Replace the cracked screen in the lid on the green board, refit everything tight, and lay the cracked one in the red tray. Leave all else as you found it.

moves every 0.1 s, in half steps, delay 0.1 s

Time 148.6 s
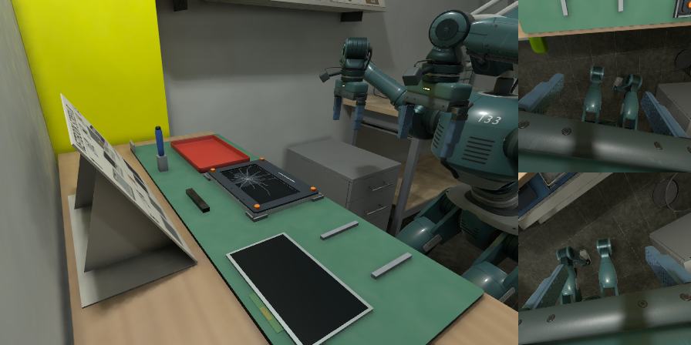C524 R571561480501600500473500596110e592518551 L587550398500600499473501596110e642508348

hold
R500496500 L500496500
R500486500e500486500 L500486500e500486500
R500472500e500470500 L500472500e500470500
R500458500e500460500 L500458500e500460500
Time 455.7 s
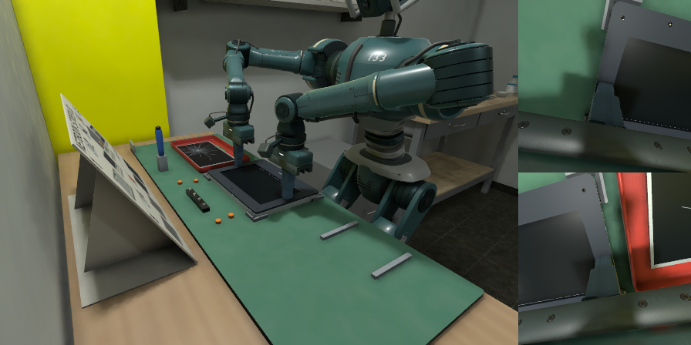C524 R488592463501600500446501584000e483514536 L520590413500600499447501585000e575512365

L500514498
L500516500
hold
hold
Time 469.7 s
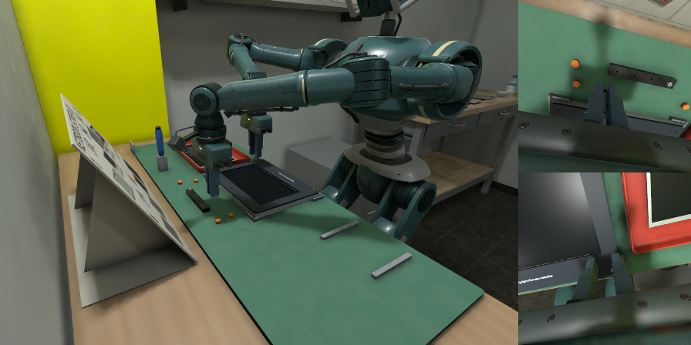C524 R499585467501600500446501584022e484509540 L478584406499600499446501584006e549518390

R432500426e498504436 L586492485
R432502428 L578494487
R430502428 L566496488
R430502428 L552498490
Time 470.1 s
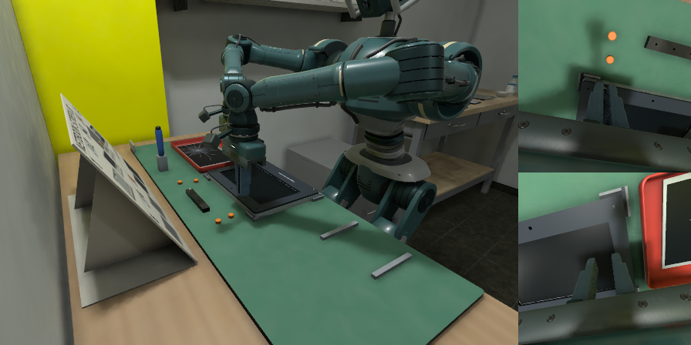C524 R483585449502600500446501584022e484511523 L497582402499600499446500584006e565511372

R430504426 L536500493
R430504426 L518500495
R432504430 L506500500
R438506436
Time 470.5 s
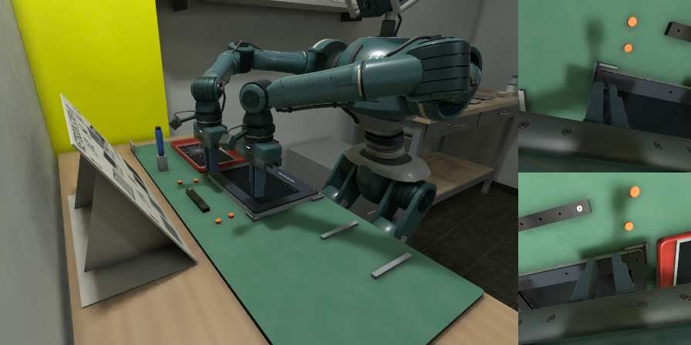C524 R468586434502600500446501584022e488516505 L502582401500600499446501584006e569510370

R448508446 L500500500
R463512461
R473514475
R486510486
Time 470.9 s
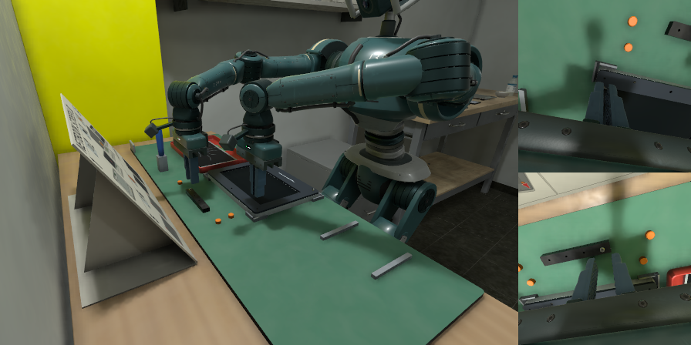C524 R460589425502600500446501584022e495522490 L502582401500600499446501584006e569510370

hold
hold
hold
R498508500 L500514500
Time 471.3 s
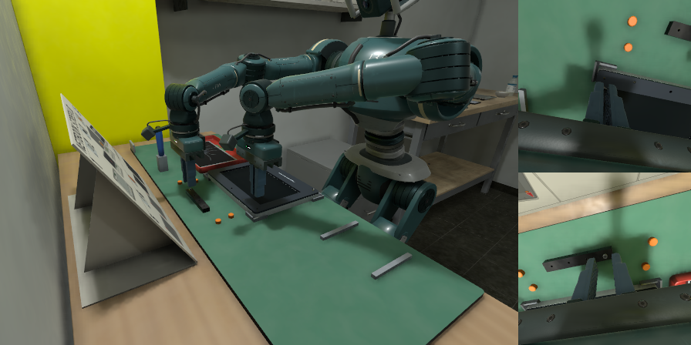C524 R459589424502600500446501584022e495522489 L502582401500600499446501584006e569510370

R498516500 L500528500
R500518502 L500534498
R500516502 L498530500
R500514500 L500524500
